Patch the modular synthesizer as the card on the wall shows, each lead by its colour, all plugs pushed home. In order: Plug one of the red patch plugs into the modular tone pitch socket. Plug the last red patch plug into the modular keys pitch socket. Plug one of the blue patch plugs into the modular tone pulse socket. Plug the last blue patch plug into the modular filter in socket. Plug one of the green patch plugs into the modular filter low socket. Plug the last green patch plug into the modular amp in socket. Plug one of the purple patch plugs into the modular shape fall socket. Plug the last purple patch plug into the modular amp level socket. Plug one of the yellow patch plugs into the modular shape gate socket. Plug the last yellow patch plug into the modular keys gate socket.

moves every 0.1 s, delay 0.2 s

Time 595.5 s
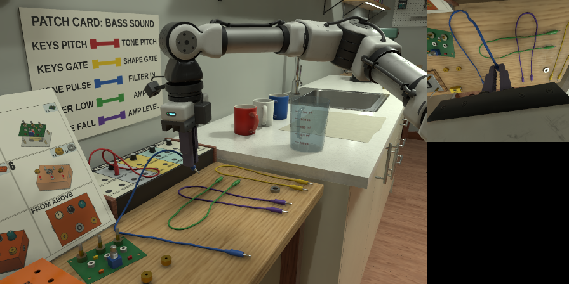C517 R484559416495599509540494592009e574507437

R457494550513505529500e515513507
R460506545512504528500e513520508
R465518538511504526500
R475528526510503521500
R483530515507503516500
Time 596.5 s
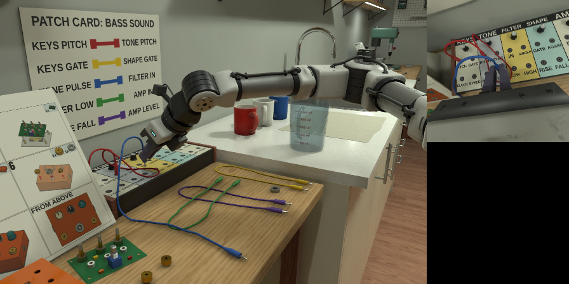C517 R459569444441572536552500585009e582525443

hold
hold
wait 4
R500502500
R499504501
R499505501
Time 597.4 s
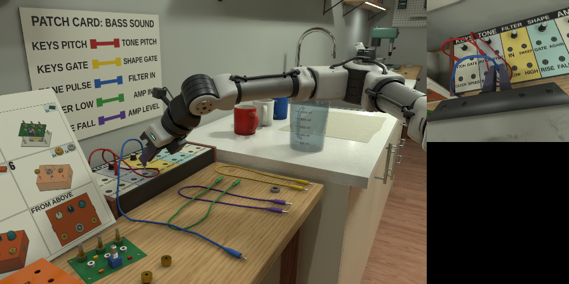C517 R459570444441572536552500585009e582525443

R499506501
R500506500
R500506500
R500505500
R500506500
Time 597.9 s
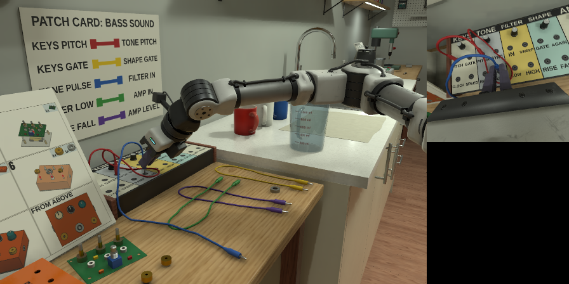C517 R458573444441572536552500585009e582527443

R500507500
R500508500
R500508500
R500510500
R500511500
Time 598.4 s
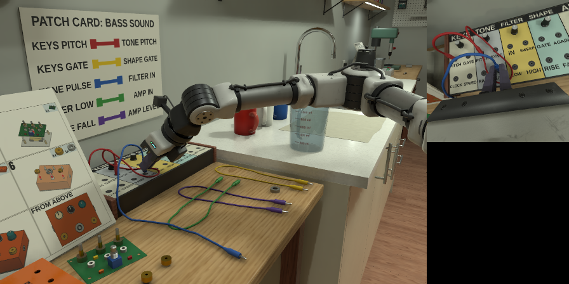C517 R458575444440571536552500585009e582529444

R499513500
R499511500
hold
R499509500
R499506500e499498500
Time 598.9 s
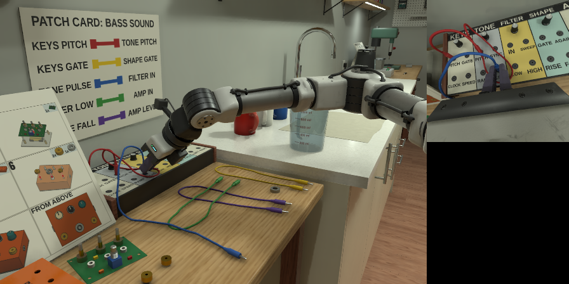C517 R458576444440571537552500585009e582530444

R499504500e497495499
R499501500
R499499500
hold
hold
R499499500500500501515
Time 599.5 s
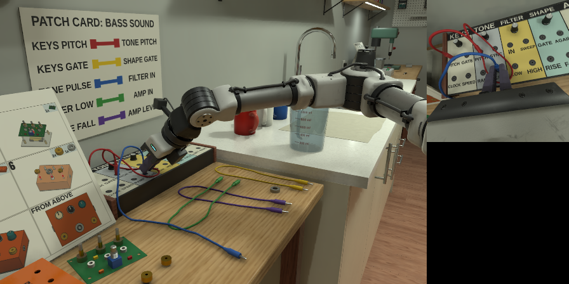C517 R458576444441572536552500585009e581528443

R500499500500500501513
hold
hold
hold
hold
hold
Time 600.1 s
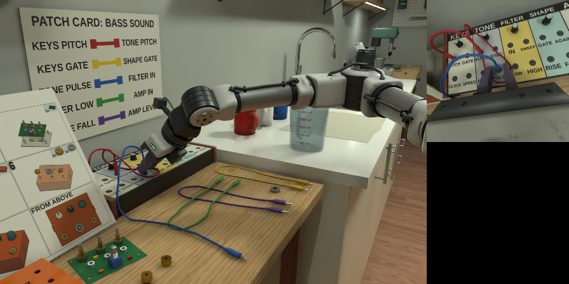C517 R458576444440572536552500585022e582528443

hold
R504492497
R509484494500500499500
R515477490496501494500
R519475486492501488500
R525473479487501482500e496468494
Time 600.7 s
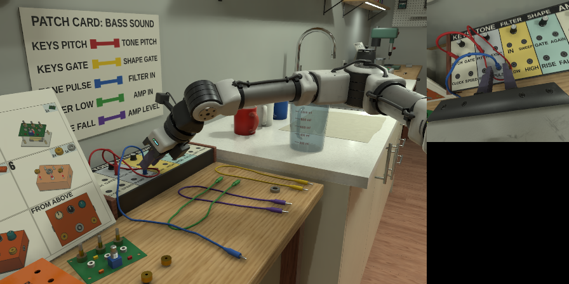C517 R462570442443574535552500585022e584525443

R529474471484501478500e491469493
R533477461482502476500e486473492
R534484454481502474500e481481492
R533492450481502473500e477488493
R531499448481501473500e474495494
